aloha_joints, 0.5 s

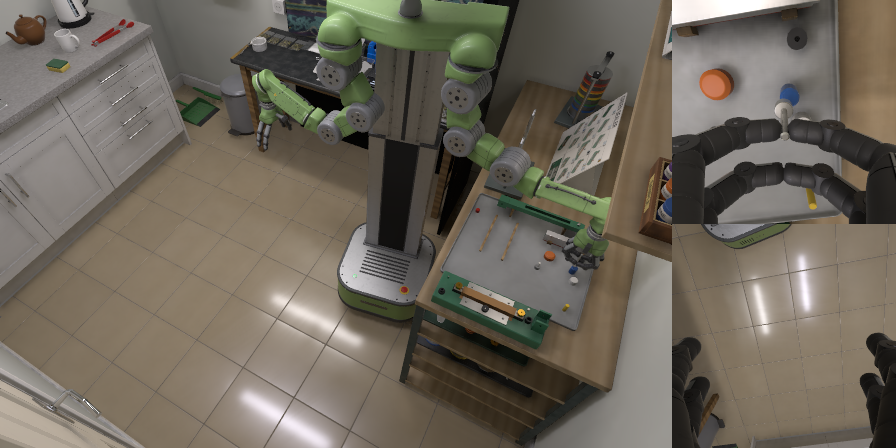R joints 101 -34 69 80 114 155 32, 21 -513 144, 0 0 -100, 95 -31 0, 126, tips 18 -74 147, 18 74 147, -18 74 147, -18 -74 147. L joints 72 10 55 31 40 -118 -143, 239 677 92, 0 1 -100, 35 94 1, 2, tips 19 9 130, 18 -9 131, -18 -6 130, -18 7 129. Torso joints 787. Base. Camera 1246 241 1341, -57 -24 -79, -34 94 -4
[1.252, 0.168, 0.963, 0.545, 0.692, -2.052, -2.493, 0.02, 0.019, 0.009, 0.130, 0.018, -0.009, 0.131, -0.018, -0.006, 0.130, -0.018, 0.007, 0.129, 1.757, -0.600, 1.209, 1.402, 1.997, 2.698, 0.551, 1.00, 0.018, -0.074, 0.147, 0.018, 0.074, 0.147, -0.018, 0.074, 0.147, -0.018, -0.074, 0.147, 0.787, 0.000, 0.000, 0.000]

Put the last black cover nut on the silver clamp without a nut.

[1.091, 0.052, 0.997, 0.588, 0.662, -1.999, -2.370, 0.00, 0.019, 0.007, 0.129, 0.018, -0.006, 0.128, -0.018, -0.005, 0.129, -0.018, 0.005, 0.129, 1.758, -0.601, 1.210, 1.401, 1.997, 2.698, 0.550, 1.00, 0.018, -0.074, 0.147, 0.018, 0.074, 0.147, -0.018, 0.074, 0.147, -0.018, -0.074, 0.147, 0.787, 0.000, 0.000, 0.000]
